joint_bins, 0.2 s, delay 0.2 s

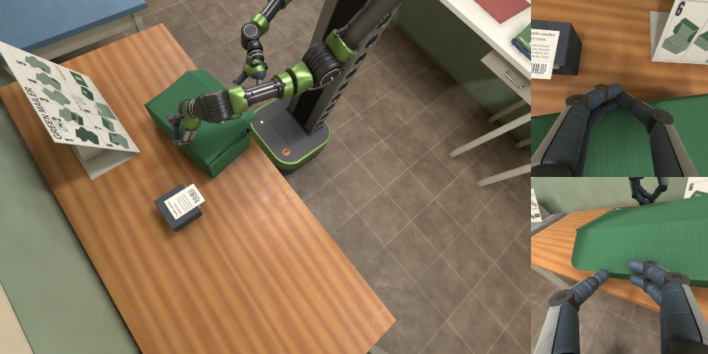R joints -20 -21 100 83 -49 16, 445 21 133, 80 46 -38, 44 -89 -13, 27, tips 0 -23 146, 12 20 146, -12 22 146. L joints -11 25 66 41 -58 75, 735 42 142, 58 -1 -82, -3 -100 0, 0, tips 0 4 145, 12 -5 146, -12 -5 147. Torso joints 715. Base. Camera 808 483 934, -28 -19 -94, -79 60 12

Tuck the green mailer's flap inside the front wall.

129 132 120 141 127 104 62 128 128 128 128 130 128 128 128 129 128 128 128 128 128 128 0 128 128 128 128 128 128 128 128 128 128 128 128 128
